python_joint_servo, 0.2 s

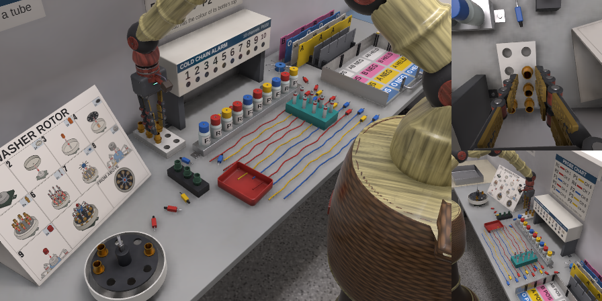R joints 11 54 24 56 0 47 10, 758 -140 96, -2 0 -100, 36 93 0, 29. Torso joints 411. Base. Camera 175 729 871, 29 -70 -65, -93 -38 0
arm.servo_j([0.190, 0.940, 0.413, 0.974, 0.000, 0.823, 0.173])
arm.gripper.move(0.029)
torso.move(0.411)
base.move(0.000, 0.000, 0.000)

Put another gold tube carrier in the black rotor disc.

arm.servo_j([0.189, 0.943, 0.419, 0.975, -0.006, 0.803, 0.177])
